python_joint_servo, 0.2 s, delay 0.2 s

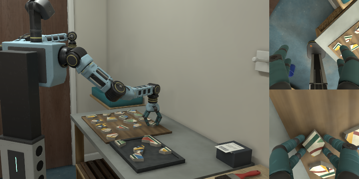R joints 13 44 8 64 -140 89 37, 416 -567 27, 0 0 -100, -50 86 0, 41, tips 18 -29 131, 19 29 131, -19 29 131, -19 -29 131. L joints 100 20 -87 79 -82 98 -30, 511 54 327, 0 0 -100, 0 -100 0, 112, tips 19 66 131, 19 -66 131, -19 -66 131, -19 66 131. Torso joints 831. Base. Camera -1296 -1051 636, 92 32 -22, 34 -94 2
right.servo_j([0.226, 0.772, 0.140, 1.122, -2.445, 1.549, 0.639])
right.gripper.move(0.041)
right.move_thumb(0.018, -0.029, 0.131)
right.move_index(0.019, 0.029, 0.131)
right.move_middle(-0.019, 0.029, 0.131)
right.move_ring(-0.019, -0.029, 0.131)
left.servo_j([1.741, 0.345, -1.525, 1.379, -1.433, 1.702, -0.523])
left.gripper.move(0.112)
left.move_thumb(0.019, 0.066, 0.131)
left.move_index(0.019, -0.066, 0.131)
left.move_middle(-0.019, -0.066, 0.131)
left.move_ring(-0.019, 0.066, 0.131)
torso.move(0.831)
base.move(0.000, 0.000, 0.000)

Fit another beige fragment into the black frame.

right.gripper.move(0.015)
right.move_thumb(0.018, -0.020, 0.131)
right.move_index(0.019, 0.020, 0.131)
right.move_middle(-0.019, 0.020, 0.131)
right.move_ring(-0.019, -0.020, 0.131)
